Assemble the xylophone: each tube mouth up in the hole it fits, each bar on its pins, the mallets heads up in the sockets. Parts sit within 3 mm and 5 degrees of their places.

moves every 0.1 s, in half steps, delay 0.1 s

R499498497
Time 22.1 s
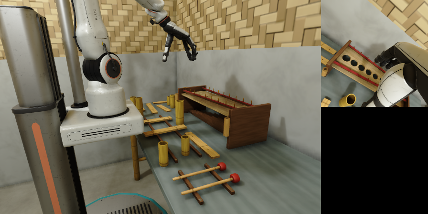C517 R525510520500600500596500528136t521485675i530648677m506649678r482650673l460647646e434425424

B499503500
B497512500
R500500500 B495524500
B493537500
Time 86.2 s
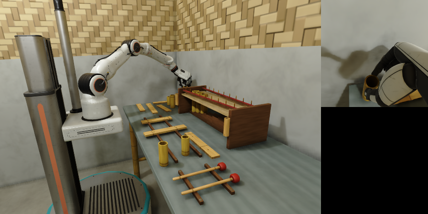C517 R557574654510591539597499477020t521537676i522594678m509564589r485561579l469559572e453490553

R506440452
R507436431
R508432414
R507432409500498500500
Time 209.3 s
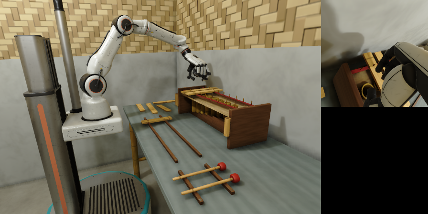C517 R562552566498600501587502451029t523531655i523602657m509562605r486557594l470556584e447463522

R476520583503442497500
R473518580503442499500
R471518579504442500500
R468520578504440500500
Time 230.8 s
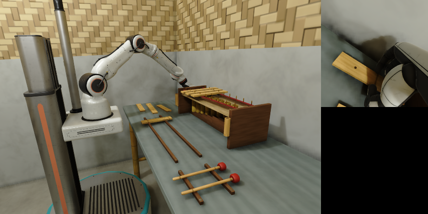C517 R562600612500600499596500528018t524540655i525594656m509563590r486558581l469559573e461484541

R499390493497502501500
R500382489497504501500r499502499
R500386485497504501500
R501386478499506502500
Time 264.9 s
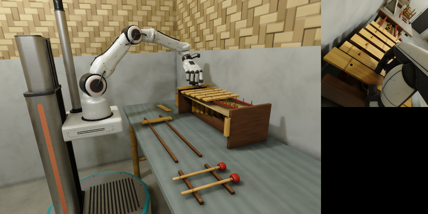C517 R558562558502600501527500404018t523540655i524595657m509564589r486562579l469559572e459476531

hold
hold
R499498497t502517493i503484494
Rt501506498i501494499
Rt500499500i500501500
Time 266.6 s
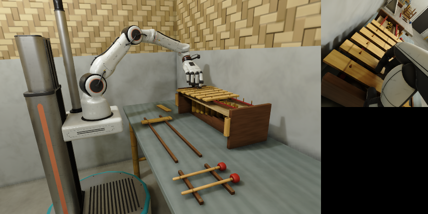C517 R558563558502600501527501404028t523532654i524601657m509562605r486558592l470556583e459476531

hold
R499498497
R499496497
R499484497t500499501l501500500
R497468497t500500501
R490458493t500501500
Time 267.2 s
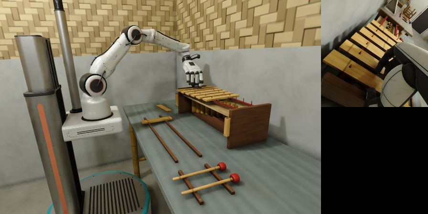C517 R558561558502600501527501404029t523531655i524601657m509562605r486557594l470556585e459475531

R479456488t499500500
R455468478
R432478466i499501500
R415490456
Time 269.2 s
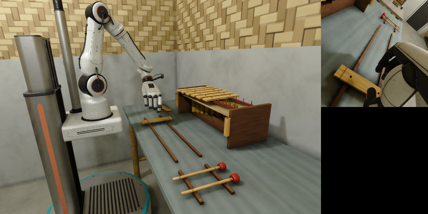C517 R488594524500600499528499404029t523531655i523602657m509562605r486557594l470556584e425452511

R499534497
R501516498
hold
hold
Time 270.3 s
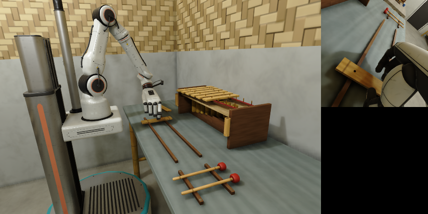C517 R488601524500600500528500404029t523531655i523602657m509562605r486557594l470556584e428454514

hold
R501502498
R501506498
R501508498
R501510498
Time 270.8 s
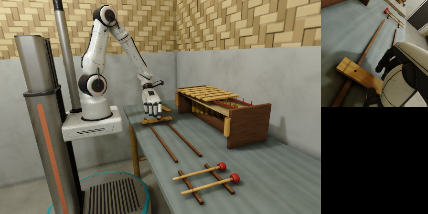C517 R488602524500600500528500404029t523531655i523602657m509562605r486557594l470556584e429454515

R501512498
R500510500502500501500
R498510499
R499510497
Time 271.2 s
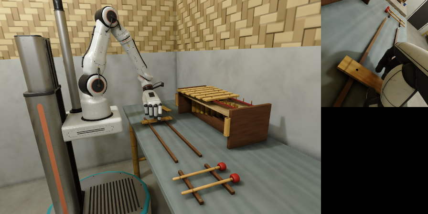C517 R488604524500600500528500404029t523531655i523602657m509562605r486557594l470556584e431455516

R499508497
hold
hold
Rt500506500i500497500
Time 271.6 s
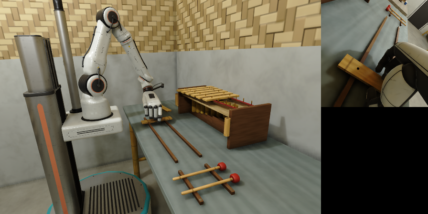C517 R488606524500600500528501404029t523531655i523602657m509562605r486557594l470556584e431455517

Rt501508500i501492500
Ri501489500
Ri501494500
Rt500502499i501497498
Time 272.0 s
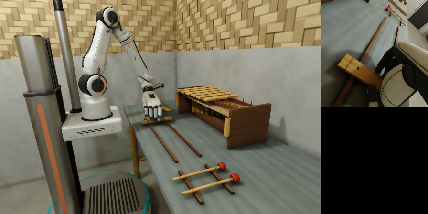C517 R488606524500600500528501404020t524537655i524594658m509562605r486557594l470556584e431455517

Rt500511495i502490494m500500496r500500497l500500497
Rt501519492i503482491r500500496l501500496
Rt502521492i503481491m500500495r500500496l501501496
Rt502522492i504479491m500500495r500500496l501501496
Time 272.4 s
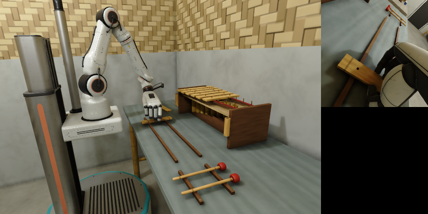C517 R488606524500600500528501404018t524539654i524594656m509562601r486557590l470556581e431455517

Rr500500496
Rm500500496r500501496l500501497
Rt502522491m500500496r500501496l500501497
hold
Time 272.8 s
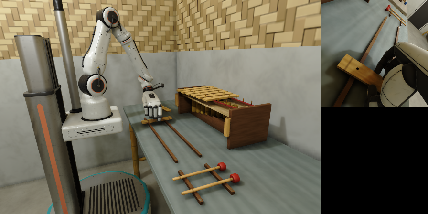C517 R488606524500600501528501404018t524539655i525594656m509562595r486558585l470558576e431455517

R501498498m500500496r500501496l500501497
R501486498
R500468500m500501497r499501497l500501498
R501446498
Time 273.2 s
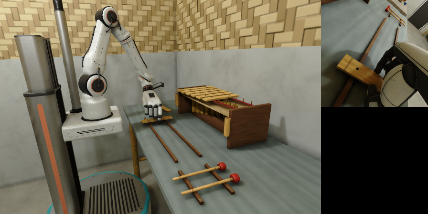C517 R488603524500600501528501404018t524539655i525594656m509562591r486559581l469559573e429454515

R503426497m500502498r499502498l500501499
R510412493
R517400490
R526398485
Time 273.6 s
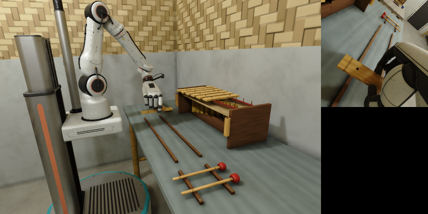C517 R490584523500600501528501404019t524539655i525594656m509564589r485560579l469560572e418450504

R538402479
R553408475
R564416469
R573430463
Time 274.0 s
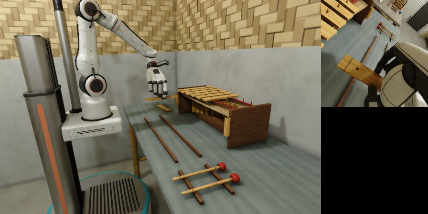C517 R501564518499600501528501404019t524539655i525594656m509564589r485560579l469560572e412449498

R582440458
R587454456
R594462452
R596474451
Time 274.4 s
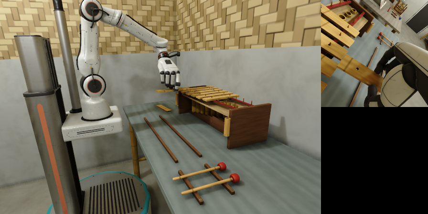C517 R519554509498600501528502404019t524539655i525594656m509564589r485560579l469560572e418450500

R598482452
R596488451
R599490450
R596494451
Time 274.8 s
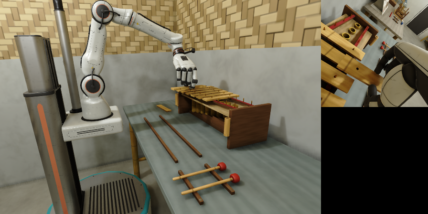C517 R540550498498600501528502404019t524539655i525594656m509564589r485560579l469560572e433453502

R596496451
R599498450
R601498449
R599504450
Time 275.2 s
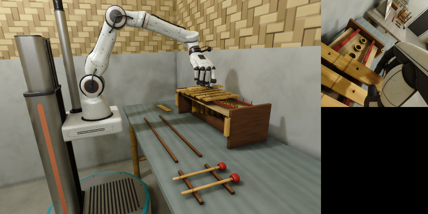C517 R561550487498600501528501404019t524539655i525594656m509564589r485560579l469560572e449460502

R594508452
R580514459
R566520466
R542524479
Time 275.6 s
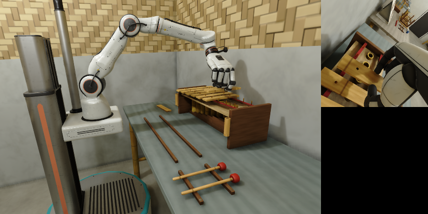C517 R579553478498600501528501404019t524539655i525594656m509564589r485560579l469560572e464470500

R523524488
hold
R501502498
Rt503522491r500501500
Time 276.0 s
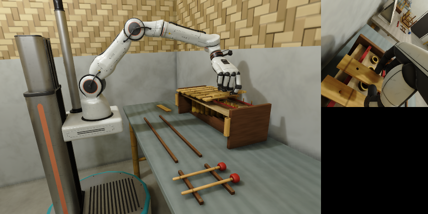C517 R582556477499600501528501404019t524539655i525594656m509564589r485560579l469560572e467472500

hold
R497500501
R497504501503500499500
R498510499506502501500
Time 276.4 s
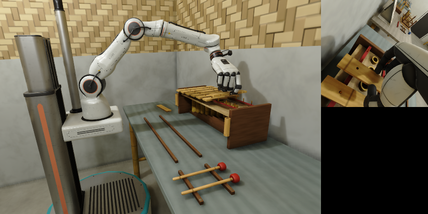C517 R582557477500600501528501404019t525539655i525593656m509564589r486561580l469560572e466472500

R497512497
R496512498
R497510501
R498510499
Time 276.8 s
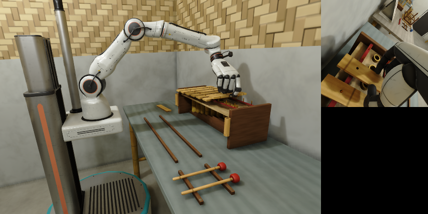C517 R582560477499600503527503404019t525539655i525593656m509564589r486561580l469560572e467473499

R498512499
R498514499
R498516499
R498514499
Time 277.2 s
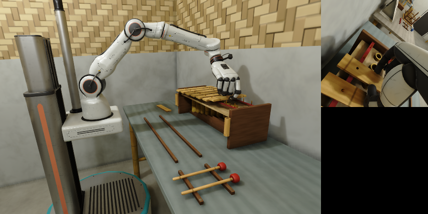C517 R582563477499600503527503404019t525539655i525593656m509564589r486561580l469560572e468473499

R498506499
hold
hold
Rt501512496i501489496
Rt501500500i500499500
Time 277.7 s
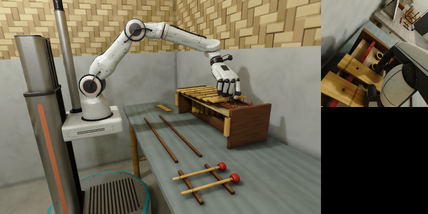C517 R582564477499600504528504404019t525539655i525593656m509564589r486561580l469560572e468473499

Rt500499500i500501500
Rt500498500i500502500
Rt500497500i500502500
R497502501500500500500t500496501i500503500
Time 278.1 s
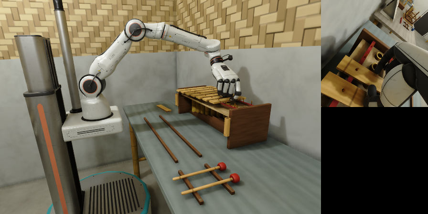C517 R582564477499600504527504404021t525538654i525595657m509564589r486561580l469560572e468473499

Rt499493501i499505500m500498506r500497504l501497503
Rt498492502m500499508r501495505l500498504
Rt498493501m500500508r500498508l501497508
Rm500500509r500499506l501499505
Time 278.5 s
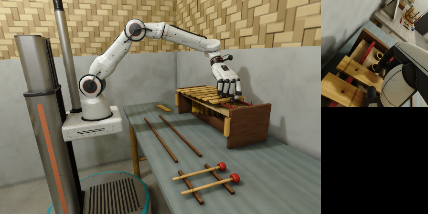C517 R582564477499600504528504404027t524533654i524600657m509563597r486557585l469557577e468473499

Rt498495501m500499507r500499505
Rm500499506r500500503l501500502
Rr500500503l500500502
Rr500500503l500500502
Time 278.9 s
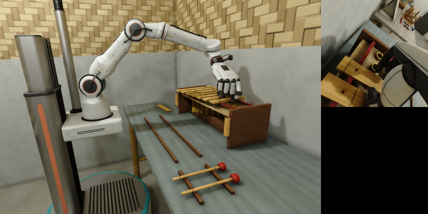C517 R582564477499600504527504404028t523532654i524600657m509562605r486557591l470556582e468473499

Rt499496501r500500503l500500502
R497494503r500501502l501500502
R497480503
R495462507l501499501
